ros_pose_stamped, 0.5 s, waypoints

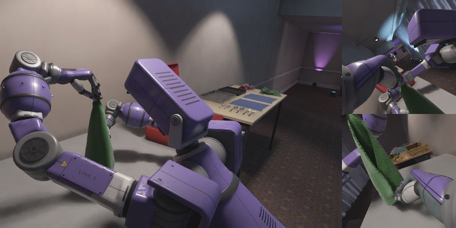R 506 -101 149, -72 37 -59, 46 89 0, 0, tips 15 42 124, 22 51 126, 4 47 124, -12 47 122. L 488 -25 380, -27 -50 -83, 39 73 -56, 0, tips 19 -44 124, 22 -58 128, 5 -45 123, -13 -47 122. Base. Camera -65 598 604, 38 -87 -31, -90 -42 9
right_pose: {position: {x: 0.5059, y: -0.1014, z: 0.1494}, orientation: {x: -0.214, y: -0.864, z: -0.107, w: 0.443}}
right_gripper: {position: 0.0000}
right_thumb: {thumb_x: 0.0149, thumb_y: 0.0420, thumb_z: 0.1242}
right_index: {index_x: 0.0221, index_y: 0.0514, index_z: 0.1260}
right_middle: {middle_x: 0.0040, middle_y: 0.0471, middle_z: 0.1239}
right_ring: {ring_x: -0.0120, ring_y: 0.0470, ring_z: 0.1219}
left_pose: {position: {x: 0.4876, y: -0.0248, z: 0.3803}, orientation: {x: -0.233, y: -0.927, z: 0.285, w: 0.072}}
left_gripper: {position: 0.0000}
left_thumb: {thumb_x: 0.0194, thumb_y: -0.0436, thumb_z: 0.1242}
left_index: {index_x: 0.0218, index_y: -0.0575, index_z: 0.1276}
left_middle: {middle_x: 0.0050, middle_y: -0.0448, middle_z: 0.1227}
left_ring: {ring_x: -0.0126, ring_y: -0.0474, ring_z: 0.1217}
base: {forward: 0.0000, left: 0.0000, turn_left: 0.000}

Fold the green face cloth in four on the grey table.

right_pose: {position: {x: 0.5088, y: -0.1403, z: 0.1675}, orientation: {x: -0.341, y: -0.829, z: -0.166, w: 0.412}}
right_thumb: {thumb_x: 0.0224, thumb_y: 0.0860, thumb_z: 0.0951}
right_index: {index_x: 0.0174, index_y: 0.0221, index_z: 0.1100}
right_middle: {middle_x: 0.0053, middle_y: 0.0359, middle_z: 0.1171}
right_ring: {ring_x: -0.0120, ring_y: 0.0469, ring_z: 0.1219}
left_pose: {position: {x: 0.5034, y: -0.0269, z: 0.3785}, orientation: {x: -0.106, y: -0.955, z: 0.277, w: 0.032}}
left_thumb: {thumb_x: 0.0225, thumb_y: -0.0874, thumb_z: 0.0951}
left_index: {index_x: 0.0180, index_y: -0.0217, index_z: 0.1096}
left_middle: {middle_x: 0.0050, middle_y: -0.0375, middle_z: 0.1180}
base: {forward: 0.0000, left: -0.0001, turn_left: 0.000}
